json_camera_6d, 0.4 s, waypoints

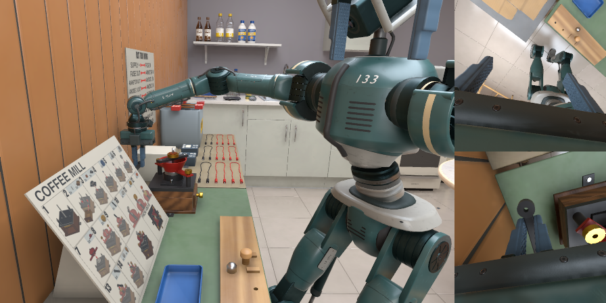R -317 43 1112, -3 96 27, 100 3 1, 13. L 183 -127 390, -3 96 26, -43 -25 87, 110. Base. Camera 1224, 3 -96 -26
{"right": {"position": [-0.317, 0.043, 1.112], "rotation": [0.000, -0.266, 0.964, 0.999, 0.031, 0.008], "gripper": 0.013}, "left": {"position": [0.183, -0.127, 0.390], "rotation": [-0.903, 0.089, -0.419, -0.428, -0.251, 0.868], "gripper": 0.110}, "base": [0.000, 0.000, 0.000]}

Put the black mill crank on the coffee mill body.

{"right": {"position": [-0.287, -0.012, 1.102], "rotation": [-0.458, -0.251, 0.853, 0.889, -0.096, 0.449], "gripper": 0.000}, "left": {"position": [0.183, -0.127, 0.390], "rotation": [-0.903, 0.088, -0.419, -0.428, -0.251, 0.868], "gripper": 0.110}, "base": [0.000, 0.000, 0.000]}
